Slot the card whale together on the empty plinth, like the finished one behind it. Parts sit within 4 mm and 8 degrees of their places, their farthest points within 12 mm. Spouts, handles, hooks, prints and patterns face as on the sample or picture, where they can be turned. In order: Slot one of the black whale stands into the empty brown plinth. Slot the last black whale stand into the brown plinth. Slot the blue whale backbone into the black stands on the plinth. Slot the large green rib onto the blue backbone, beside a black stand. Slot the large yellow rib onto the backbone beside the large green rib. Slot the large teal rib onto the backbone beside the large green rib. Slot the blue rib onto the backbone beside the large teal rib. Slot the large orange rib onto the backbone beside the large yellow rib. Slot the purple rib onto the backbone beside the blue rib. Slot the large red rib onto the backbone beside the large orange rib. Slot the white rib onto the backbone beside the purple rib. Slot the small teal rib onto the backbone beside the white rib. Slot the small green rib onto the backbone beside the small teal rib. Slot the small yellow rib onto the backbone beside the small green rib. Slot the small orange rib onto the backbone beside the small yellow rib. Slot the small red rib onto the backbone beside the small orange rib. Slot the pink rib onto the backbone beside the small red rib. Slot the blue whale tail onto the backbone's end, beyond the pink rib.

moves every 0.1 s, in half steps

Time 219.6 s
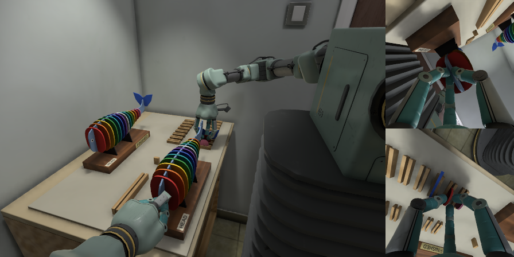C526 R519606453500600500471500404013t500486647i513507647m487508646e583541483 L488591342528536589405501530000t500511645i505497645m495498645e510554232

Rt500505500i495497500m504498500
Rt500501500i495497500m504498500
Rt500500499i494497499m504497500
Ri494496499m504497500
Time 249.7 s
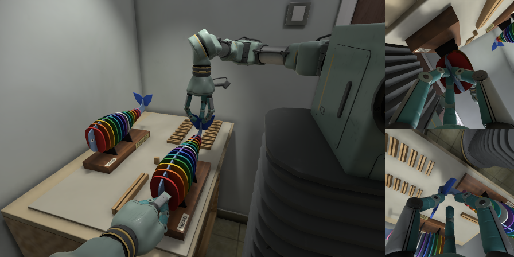C526 R511573424500600500471500404023t500480646i517510646m483510646e557523476 L488592342528536589405500530000t500511645i504497645m495498645e510553233

R501486498 L503496499
R503478499 L502494501
R503470499
R504468501
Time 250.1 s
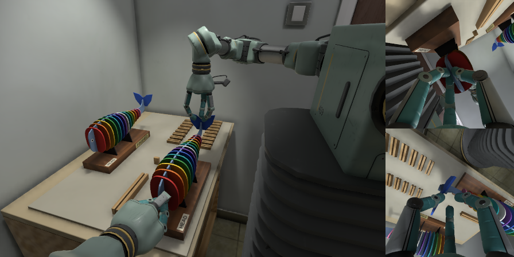C526 R511571423500600500472500404023t500480647i517510646m483510646e557521476 L488591342528536589405501530000t500511645i505497645m495498645e510553233

R503470499
R502474501
hold
hold
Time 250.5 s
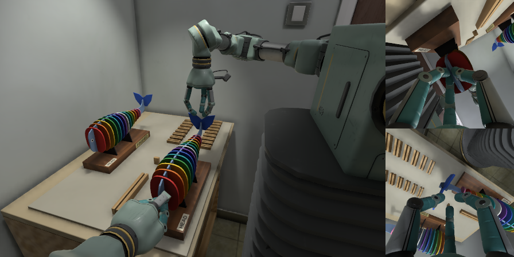C526 R511567424500600500472500404023t500480647i517510646m483510646e557518476 L488591342528536589405501530000t500511645i505497645m495498645e510553233

R503496499 L503496499
hold
hold
R503474499t500491500i507504500m492504500e495492497 Lt500488494i485509490m515508490
R503448502t500489500i509505500m491505500 Lt500499500i499500500m501500500
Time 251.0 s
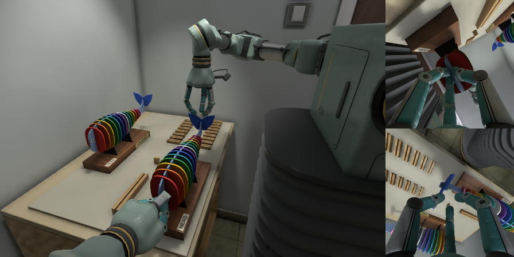C526 R511566423500600500472500404026t500479647i518510646m482510646e557518476 L488591342528536589405501530000t500512645i505497645m495497645e510553233

R504418512t500491500 Lt500501500i501499500m499499500
R504404527 L503496499t500502499i502499499m498499499
R506408548 L501494491t500503499i503499499m497499499
R509424562 L496488481t500508500i509495500m491495500
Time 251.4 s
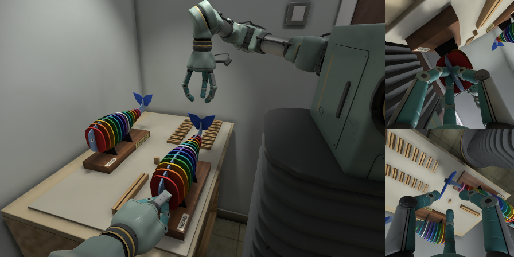C526 R511553427500600500472500404044t500470647i526515646m474515646e559509477 L488591341528536589405501530006t500515645i507496645m492496645e511553232

R509446562 L489480459t500519501i517490501m484490501
R507462551 L483470440t500515501i516491501m484491501
R505478532 L478456422t500507501i512493501m489493501
L476446414
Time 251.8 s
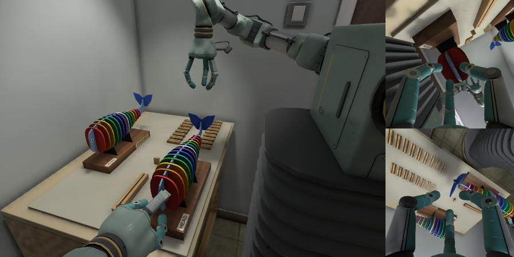C526 R512546435500600500472500404044t500470647i526515646m474515646e565505479 L486588335528536589405501530038t500531646i522487646m478487646e513549228

L477436417t500499500
L479432423m499499500
L484438438
L488448453m499500500
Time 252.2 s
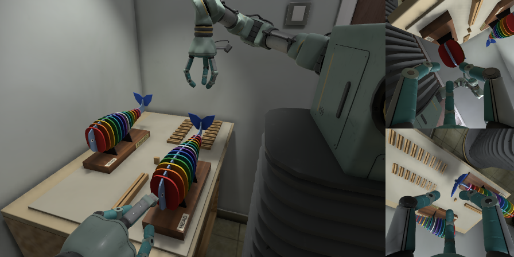C526 R512545436500600500472500404044t500470647i526515646m474515646e565505479 L482577321528536589404501530043t500530647i526485647m475485646e517542222

L493466474
hold
hold
hold
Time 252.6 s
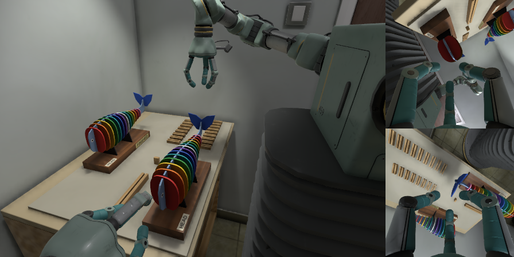C526 R512545436500600500472500404044t500470647i526515646m474515646e565505479 L480573317528536589405501530044t500530647i526485647m474485646e518539221

hold
hold
hold
R504498501
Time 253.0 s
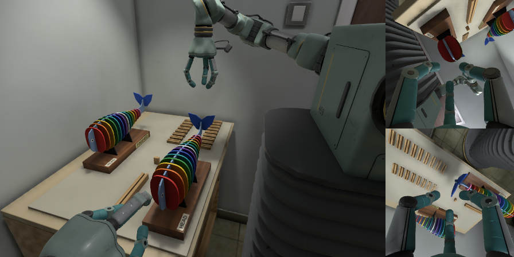C526 R512545436500600500472500404044t500470647i526515646m474515646e565505479 L480573317528536589405501530044t500530647i526485647m474485646e518539221

hold
R503498502
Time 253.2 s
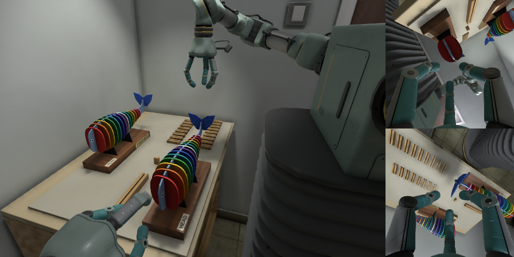C526 R513545436500600500472500404044t500470647i526515646m474515646e566505479 L480573317528536589405501530044t500530647i526485647m474485646e518539221

hold
hold
hold
hold
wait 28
done
